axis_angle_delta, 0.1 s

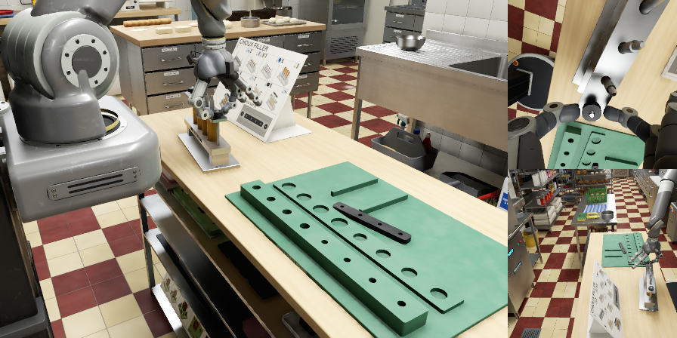R 464 359 997, 2 0 -100, 97 25 2, 33, tips 0 -30 157, 30 122 159, 0 27 160, -30 124 157. Base. Camera -19 -650 1375, 46 78 -44, 86 -51 0

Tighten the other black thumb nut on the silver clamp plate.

position: 0.0 -0.1 0.0; rotation: 0.97 0.26 0.00 0.7; gripper: 2.3; thumb: 0.0 0.5 0.0; index: 0.0 0.3 -0.3; middle: 0.0 -0.5 0.0; ring: 0.0 -0.1 0.0
base: 0.0 0.0 0.0
